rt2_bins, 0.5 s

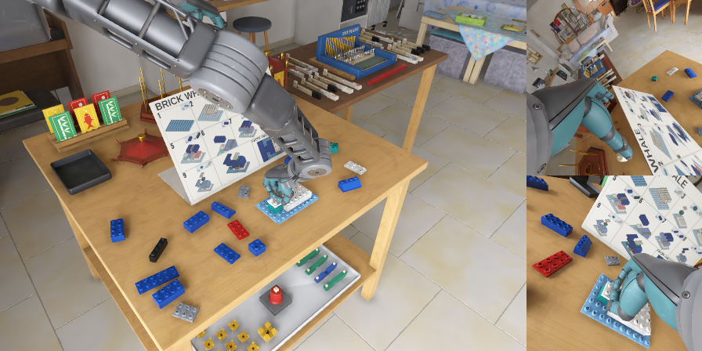R 437 -364 36, -1 1 -100, -1 100 1, 0, tips 18 36 104, 19 55 105, 6 43 73, -10 40 64. L 457 -51 377, 0 0 -100, -100 0 0, 96, tips 15 12 123, 21 -106 124, 4 -106 125, -13 -107 122. Base. Camera -103 -931 747, 51 59 -62, 76 -65 0

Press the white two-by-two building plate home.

0 124 128 112 132 128 128 243 128 128 130 128 130 129 128 128 129 128 128 128 128 128 128 128 128 128 0 128 128 128 128 128 128 128 128 128 128 128 128 128 128 128
